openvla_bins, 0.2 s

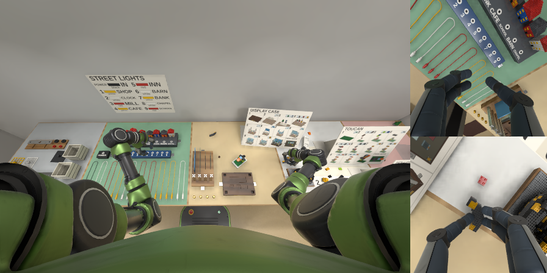R 580 168 958, 13 44 89, 65 64 -41, 12, tips 0 -17 146, 12 14 147, -12 12 147. L -339 78 813, 0 52 86, 67 -63 38, 24, tips 0 21 146, 12 -20 147, -12 -20 147. Base. Head 0 59. Camera 959, 0 -51 -86

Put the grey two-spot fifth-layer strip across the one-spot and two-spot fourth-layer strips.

128 124 119 128 110 75 0 128 128 128 128 128 128 128 128 128 128 128 128 128 128 128 49 128 128 128 128 128 128 128 128 128 128 128 128 128 128
